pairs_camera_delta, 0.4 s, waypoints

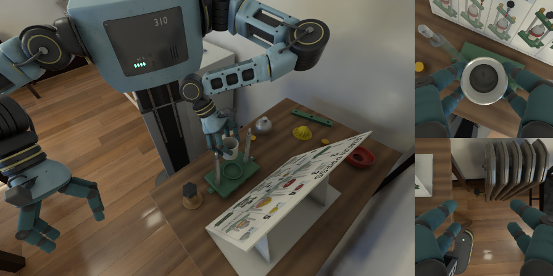R -253 165 365, 36 87 34, -81 47 -36, 69, tips 19 -43 131, 19 42 131, -19 43 131, -19 -42 131. L 71 24 625, 51 75 43, -49 66 -57, 44, tips 19 30 130, 19 -30 131, -19 -30 131, -19 31 131. Base. Camera 620, -7 -68 -73

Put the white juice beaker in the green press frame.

R: position x=+1 y=+0 z=+0 grip=-1 thumb thumb_x=+0 thumb_y=+0 thumb_z=+0 index index_x=+0 index_y=+1 index_z=+0 middle middle_x=+0 middle_y=+0 middle_z=+0 ring ring_x=+0 ring_y=-1 ring_z=+0 | L: position x=+15 y=+48 z=+26 rotation rx=+1.7 ry=+13.5 rz=+14.8 grip=-15 thumb thumb_x=+0 thumb_y=-9 thumb_z=-1 index index_x=+0 index_y=+15 index_z=-3 middle middle_x=+0 middle_y=+16 middle_z=-3 ring ring_x=+0 ring_y=-15 ring_z=-3
